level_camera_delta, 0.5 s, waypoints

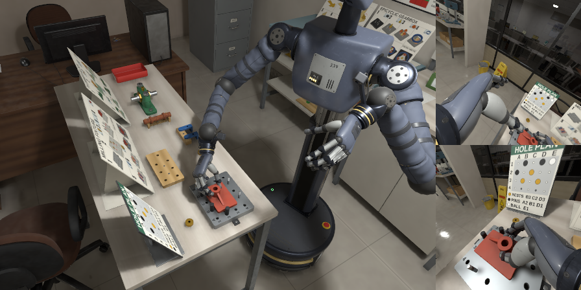R 13 923 753, 49 73 -48, -71 1 -71, 31, tips 15 23 124, 24 68 126, 7 68 125, -10 43 56, -22 42 51. L 261 558 612, -82 56 13, 16 1 99, 96, tips 15 12 123, 21 -106 124, 4 -106 125, -13 -107 122, -28 -104 102. Camera 995, 2 68 73, 100 -3 0

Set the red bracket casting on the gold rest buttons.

R500500499500500500488t499500500i500499500m500499500r500500500l500500500 L501500500
